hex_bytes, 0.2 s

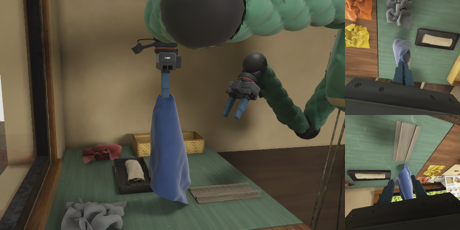R 210 203 1131, -43 82 -37, 60 -4 -80, 45. L -20 115 973, 0 100 0, -13 0 99, 3. Base. Camera 467, 0 18 98, 100 -1 0

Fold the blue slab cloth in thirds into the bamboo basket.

8AB70780574977277F9397D182579D80280085DF65800800800
